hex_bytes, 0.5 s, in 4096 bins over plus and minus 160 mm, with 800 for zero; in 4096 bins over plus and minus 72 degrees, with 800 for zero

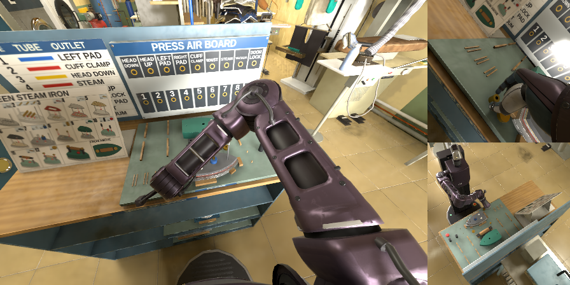R -160 481 240, 0 100 0, -45 0 89, 10, tips 12 24 105, 12 57 106, 5 37 62, -8 34 56, -18 33 50. Base. Head -6 47. Camera 519, 0 73 68, 100 0 0

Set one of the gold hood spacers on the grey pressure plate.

800800800800800800FFF81085F7E18157817E18008008008008007F280B8007F2800800800800800
